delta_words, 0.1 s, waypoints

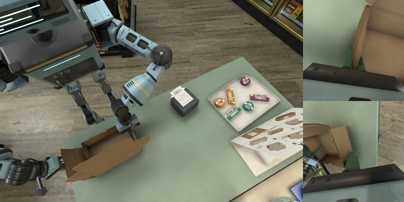R -439 823 107, 41 89 21, -78 46 -42, 0. L -155 900 270, 20 91 -36, -88 0 -48, 9. Base. Camera 1703, -6 88 47, 100 7 0

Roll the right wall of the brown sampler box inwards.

R right 15 up 12 away 7 tipnear 1 tipleft 2 open 1 L left 1 down 5 tipaway 0 close 1 B500500500
